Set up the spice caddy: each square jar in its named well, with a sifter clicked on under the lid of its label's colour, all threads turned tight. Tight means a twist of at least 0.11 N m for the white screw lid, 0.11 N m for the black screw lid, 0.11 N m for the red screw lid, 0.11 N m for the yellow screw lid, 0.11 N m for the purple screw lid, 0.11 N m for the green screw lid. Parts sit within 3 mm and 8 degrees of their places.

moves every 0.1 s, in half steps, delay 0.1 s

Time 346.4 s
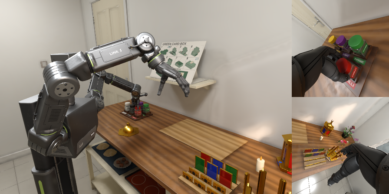C517 R523548418500600500598500478081t513490603i518589604m503590605r489590602l476588586e432527397 L478635627500600500516500401053t512493604i519428605m506428605r492467555l483468550e414559592

L499500499500514500500t500489500i500511500m500511500
L497498497500532500500t500488500i500511500m500512500
L497498497500554500500t500502500i500512500m500506500
L496498498500582500500t500497500i500500499m500502499
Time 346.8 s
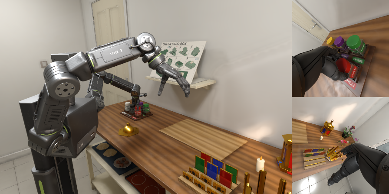C517 R523548418500600500598500478081t513490603i518589604m503590605r489590602l476588586e432527397 L479635627500600500505500400042t512489605i520435606m506435606r492467555l483468550e412558592

L497500497500604500500t500490499i500501499m499503498r500499499l500499499
L497500497499618499500t501483498i500501499m499503498r500500497l500500498
L497500497499624499500t500486498i499504500m500505499
L497498500500618497500t500487498i499507499m500507499l500500498
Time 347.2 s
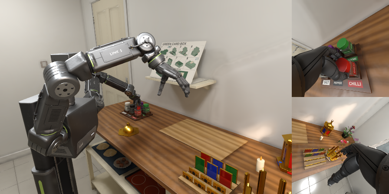C517 R523548418500600500598500478081t513490603i518589604m503590605r489590602l476588586e432527397 L479635627499600499449499414041t513488605i520434605m505434605r492466553l482467549e404555589

L497496503503610497500t500489498m500509498r500500498l501500498e445554511
L498496504502608496500m500509498r500500498
L499498501500614497500t499488498r500500498l500500498
L500498497497622497500
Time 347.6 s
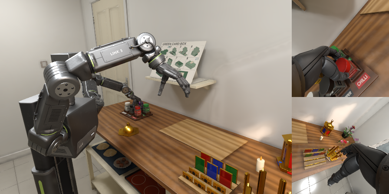C517 R523548418500600500598500478081t513490603i518589604m503590605r489590602l476588586e433527397 L478635628499600500408499461041t513489604i520435605m505435605r492467551l483467547e395562590

L499498496500628497500m500506499r499500498l500500498
L502498496500630497500
L500498497500630497500e584554528
L500498497499608499500
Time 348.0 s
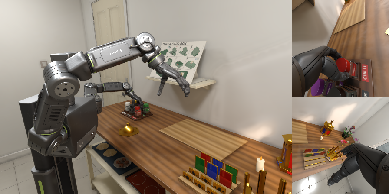C517 R523548418500600500598500478081t513490603i518589604m503590605r489590602l476588586e433527397 L478635627500600500405500531041t513488604i520435605m505435605r492467549l482467545e394584595

L499496499499568499500r500499499l500499499e561500512
hold
hold
hold
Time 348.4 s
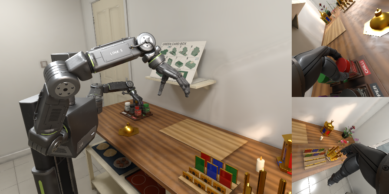C517 R523548418500600500598500478081t513490603i518589604m503590605r489590602l476588586e432527397 L479635627501600500423501564041t513488604i520435605m505435605r492466548l482466544e405586598

L497498497
Lt499490499i500504500m500505499r500499500l500499500
L497498497500496500500t500497500i500501500m500502500
L496498498500488500500t500501500i500499500m500499500r500501500l500501500
L496498498500466500500t500501500i500499500m500499500r500501500l500501500
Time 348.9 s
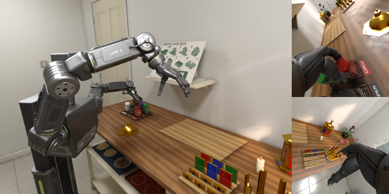C517 R523548418500600500598500478081t513490603i518589604m503590605r489590602l476588586e432527397 L479635627501600500423501564042t512489604i520435605m505434606r492465548l482466544e405586598

L496498498501442501500t500502500i500498500m500498500
L496498498501416501500t500502500i500498500m500498500
L496496498500398500500t500504500i500495500m500495500r500500501l500500501
L496496498500388497500t500503500i500495500r500500503l500500502
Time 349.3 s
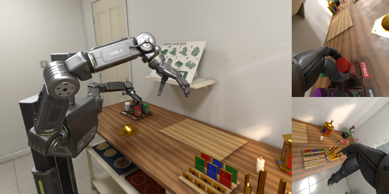C517 R523548418500600500598500478081t513490603i518589604m503590605r489590602l476588586e432527397 L478635627499600500409499540047t512491604i520432605m505432606r492467548l482467544e399583597

L499496499500384497500i500497500r500501503l501500502
L499496499500390497500r500499504l501501505
L500496497501400499500r500499503
L500498494500420497500r500499503l500500503e583362457
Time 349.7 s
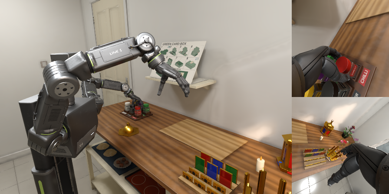C517 R523548418500600500598500478081t513490603i518589604m503590605r489590602l476588586e433527397 L478635628499600500403499477053t512494604i520428605m505428606r492467551l482467547e393567592

L502498493500450497500
Lr500500502l500500501
hold
hold
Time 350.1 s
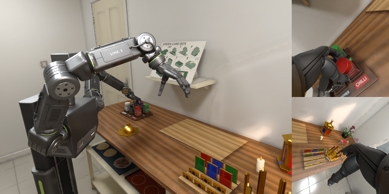C517 R523549418500600500598500478081t513490603i518589604m503590605r489590602l476588586e433527397 L478635627499600501417500444054t512494604i520428605m505428606r492466554l482467550e404549586

hold
hold
Le481520509
Le466538516
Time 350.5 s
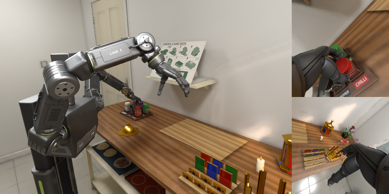C517 R523548418500600500598500478081t513490603i518589604m503590605r489590602l476588586e432527397 L478635627500600500417500444054t512494604i520428605m505428606r492466555l482468550e405548586

Le453556520
Le454564521
Le453568520
Le463560516
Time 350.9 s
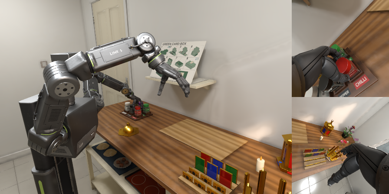C517 R523548418500600500598500478081t513490603i518589604m503590605r489590602l476588586e432527397 L478635627500600500417500444054t512494604i520428605m505428606r492466555l482468550e398556588

hold
hold
hold
hold
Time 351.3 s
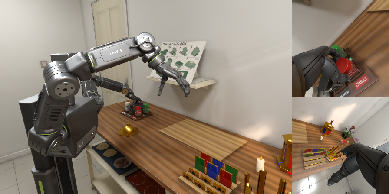C517 R523548418500600500598500478081t513490603i518589604m503590605r489590602l476588586e433527397 L478635627500600500417500444054t512494604i520428605m505428606r492466555l482468550e393563590

L499498499500496500500
L499498499500486500500
L500498497500464500500
L500498497500438500500e523490503
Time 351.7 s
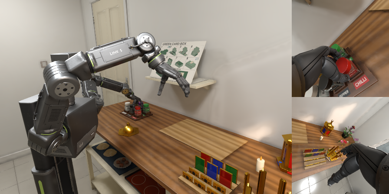C517 R523548418500600500598500478081t513490603i518589604m503590605r489590602l476588586e433527397 L478635627500600500420500440054t512494604i520428605m505428606r492466555l482468550e394563590

L499498499500410500500
L499498499501388499500
L499496501503376497500
L499496501504376499500e583506518
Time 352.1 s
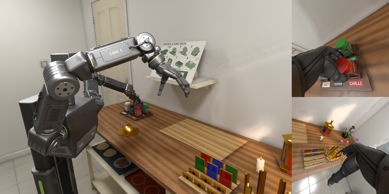C517 R523548418500600500598500478081t513490603i518589604m503590605r489590602l476588586e433527397 L478635627499600499459499409054t512494604i520428605m505428606r492466555l482468550e399562591

L497498500503410500500
L497498497501450501500
hold
hold
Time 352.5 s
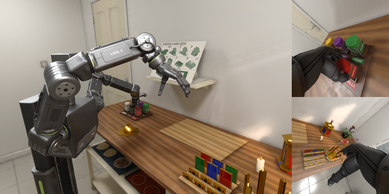C517 R523549418500600500598500478081t513490603i518589604m503590605r489590602l476588586e433527397 L479635627500600500506500400054t512494604i520428605m505428606r492466555l482468550e409563594

hold
hold
L499500499500506500500t500494500i500506500m500506500e504488496
L497500500500514500500t500489500i500511500m500511500e499482493
